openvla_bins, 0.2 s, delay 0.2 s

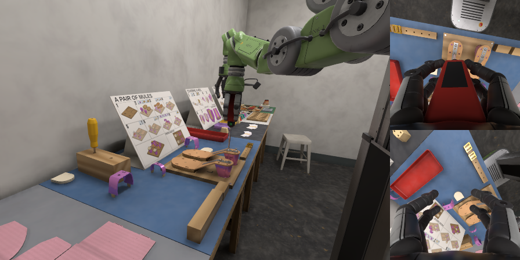R 153 -162 957, -4 97 26, 51 24 -82, 62, tips 18 -39 147, 18 39 147, -18 39 147, -18 -39 146. L 140 -52 761, -6 96 26, -29 23 -93, 34, tips 20 24 146, 18 -26 146, -18 -25 146, -18 24 146. Base. Camera 347, 4 -97 -26

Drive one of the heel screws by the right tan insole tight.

128 128 128 128 128 128 126 128 128 128 128 128 128 128 128 128 128 128 128 128 128 128 128 128 128 40 128 128 128 128 128 128 128 128 128 128 128 128 128 128 128
